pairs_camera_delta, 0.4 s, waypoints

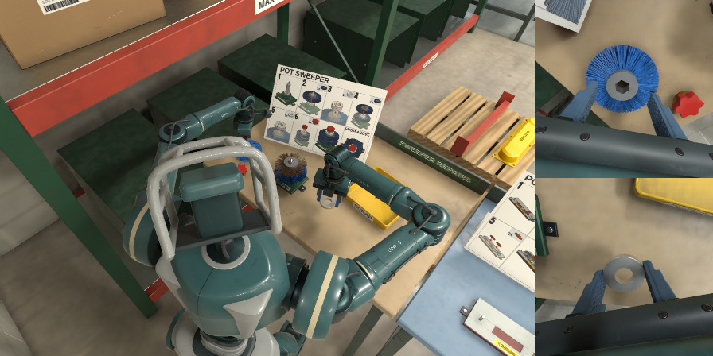R 203 75 1196, 1 63 78, 92 31 -26, 52. L -80 -142 1411, 1 63 78, -8 77 -63, 70. Base. Camera 1064, -2 -63 -78

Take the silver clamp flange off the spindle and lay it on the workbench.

R: position x=+2 y=+41 z=+48 rotation rx=-0.1 ry=+0.0 rz=+0.0 grip=-12 | L: position x=+0 y=+0 z=+0
